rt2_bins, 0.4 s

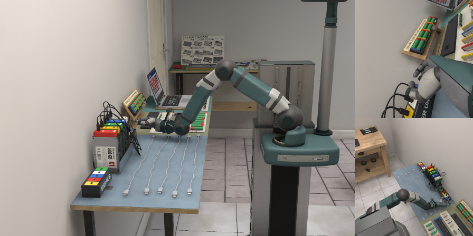R -121 -703 86, 33 -94 10, -93 -35 -15, 7, tips 18 31 107, 18 63 108, 7 43 74. Base. Camera 1790 -327 681, -95 -8 -29, -8 100 -2

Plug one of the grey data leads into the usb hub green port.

0 161 172 137 148 145 136 233 128 127 129 128 129 128 128 128 128 128 128 128
